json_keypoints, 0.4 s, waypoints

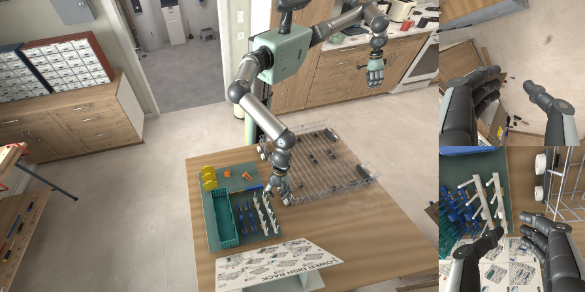R 613 -542 150, 15 -11 -98, 41 91 -4, 24, tips 0 -22 145, 23 20 147, 0 20 147, -23 20 147. L 471 341 301, 28 1 -96, -73 64 -21, 35, tips 0 27 145, 23 -26 146, 0 -26 146, -23 -26 147. Base. Camera 869 -943 1014, -59 31 -75, 56 82 -10
{"right": {"points": [594.6, -529.5, 268.4, 604.0, -562.2, 151.2, 621.8, -522.1, 149.7], "thumb": [0.0, -21.6, 144.8], "index": [23.0, 20.0, 146.7], "middle": [0.0, 20.0, 146.8], "ring": [-23.0, 20.3, 146.9]}, "left": {"points": [436.7, 340.5, 415.9, 450.4, 359.2, 294.9, 491.2, 323.5, 306.7], "thumb": [0.0, 27.2, 145.0], "index": [23.0, -26.0, 146.3], "middle": [0.0, -26.0, 146.3], "ring": [-23.0, -25.8, 146.5]}, "base": [0.0, 0.0, 0.000]}

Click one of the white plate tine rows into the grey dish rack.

{"right": {"points": [620.0, -583.0, 242.9, 627.0, -618.0, 126.3, 644.3, -577.8, 123.5], "thumb": [0.0, -20.9, 144.7], "index": [23.0, 20.2, 146.6], "middle": [0.0, 20.1, 146.7], "ring": [-23.0, 20.4, 146.9]}, "left": {"points": [436.8, 340.4, 415.9, 450.7, 359.0, 295.0, 491.0, 323.5, 306.7], "thumb": [0.0, 27.6, 145.2], "index": [23.0, -26.3, 146.3], "middle": [0.0, -26.4, 146.4], "ring": [-23.0, -25.6, 146.6]}, "base": [0.0, 0.1, 0.000]}
